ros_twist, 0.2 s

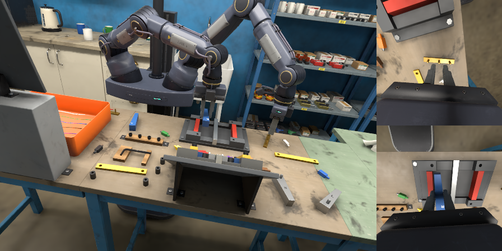R 389 311 95, 0 0 -100, -9 100 0, 20. L 371 580 59, 0 0 -100, -94 34 0, 18. Base. Camera 1128 301 487, -85 -6 -52, -13 99 10

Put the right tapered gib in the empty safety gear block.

right_twist: {linear: {x: 0.000, y: 0.013, z: -0.048}, angular: {x: 0.00, y: -0.02, z: -0.13}}
right_gripper: {position: 0.000}
left_twist: {linear: {x: 0.002, y: 0.001, z: -0.001}, angular: {x: 0.00, y: 0.00, z: 0.00}}
left_gripper: {position: 0.018}
cmd_vel: {linear: {x: 0.000, y: 0.000}, angular: {z: 0.00}}
